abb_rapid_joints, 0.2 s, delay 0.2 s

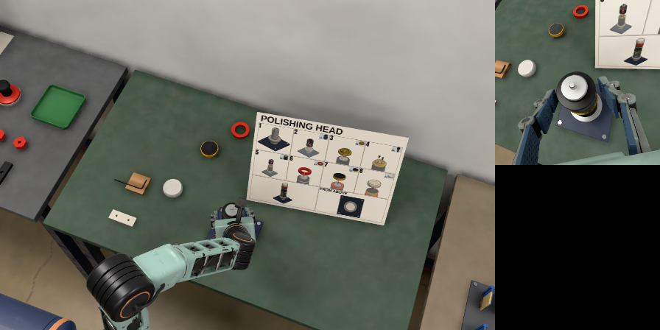R joints -14 6 -51 135 73 38 67, 461 -121 160, 62 20 -76, 31 -95 0, 71. Torso joints 304. Base. Camera -153 -289 1614, 47 10 -88, 20 -98 0
MoveAbsJ [-14.2,6.1,-50.6,135.3,72.6,38.1,67.5], vmax, fine, tool0;
g_MoveTo 71.3;
Set_torso [304.2];
Set_base [0.0,0.0,0.0];

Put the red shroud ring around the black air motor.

MoveAbsJ [-17.3,-0.7,-49.4,133.0,60.5,33.5,82.8], vmax, fine, tool0;
g_MoveTo 80.3;
